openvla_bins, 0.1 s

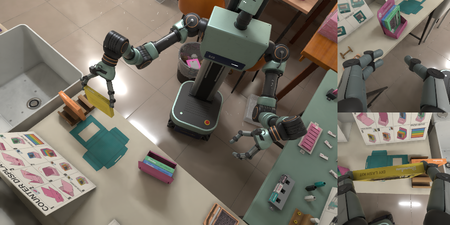R -306 -76 890, -46 81 37, -80 -56 23, 126, tips 0 -88 137, 12 61 148, -12 102 130. L 279 149 890, -82 41 41, -9 -79 61, 43, tips 0 31 145, 12 -30 146, -12 -30 147. Base. Camera 1039, 12 -45 -89

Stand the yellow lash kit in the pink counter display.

142 144 122 127 125 123 255 128 128 128 128 128 128 128 128 128 128 128 128 128 128 128 89 128 128 128 128 128 128 128 128 128 128 128 128
